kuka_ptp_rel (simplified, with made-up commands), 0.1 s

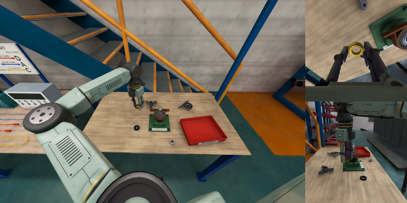R joints -40 98 84 101 81 95 -11, 721 -97 127, -1 0 -100, -77 -63 1, 43. Torso joints 591. Base. Camera 235 -28 602, 69 -25 -68, -34 -94 0

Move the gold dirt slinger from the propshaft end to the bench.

PTP_REL {A1 -0.25, A2 -1.22, A3 1.73, A4 -0.55, A5 1.85, A6 -1.11, A7 3.63}
GRIP(34.1)
